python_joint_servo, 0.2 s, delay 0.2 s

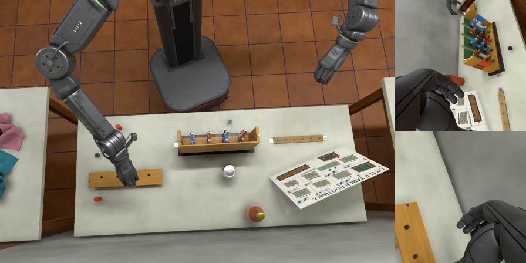R joints 49 67 -77 81 53 -35 21, 524 -455 823, -6 -21 -98, 99 12 -9, 56, tips 13 5 105, 18 73 106, 4 73 106, -10 74 102, -23 75 92. L joints 99 77 -113 105 113 -39 -69, 501 320 991, 33 9 -94, -26 97 0, 50, tips 13 -8 105, 18 -71 105, 3 -71 105, -11 -71 102, -23 -73 92. Torso joints 774. Base. Camera 707 -250 1946, -20 8 -98, 40 92 0
right.servo_j([0.862, 1.174, -1.352, 1.422, 0.923, -0.602, 0.372])
right.gripper.move(0.056)
right.move_thumb(0.013, 0.005, 0.105)
right.move_index(0.018, 0.073, 0.106)
right.move_middle(0.004, 0.073, 0.106)
right.move_ring(-0.010, 0.074, 0.102)
right.move_little(-0.023, 0.075, 0.092)
left.servo_j([1.723, 1.351, -1.978, 1.826, 1.973, -0.678, -1.205])
left.gripper.move(0.050)
left.move_thumb(0.013, -0.008, 0.105)
left.move_index(0.018, -0.071, 0.105)
left.move_middle(0.003, -0.071, 0.105)
left.move_ring(-0.011, -0.071, 0.102)
left.move_little(-0.023, -0.073, 0.092)
torso.move(0.774)
base.move(0.000, 0.000, 0.000)

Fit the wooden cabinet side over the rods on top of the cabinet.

right.servo_j([0.738, 1.091, -1.419, 1.073, 1.349, -0.240, 0.202])
right.move_middle(0.004, 0.074, 0.106)
right.move_ring(-0.010, 0.075, 0.102)
right.move_little(-0.023, 0.076, 0.092)
left.servo_j([1.722, 1.351, -1.978, 1.825, 1.973, -0.677, -1.206])
left.gripper.move(0.051)
left.move_thumb(0.012, -0.008, 0.105)
left.move_index(0.018, -0.071, 0.106)
left.move_middle(0.004, -0.070, 0.105)
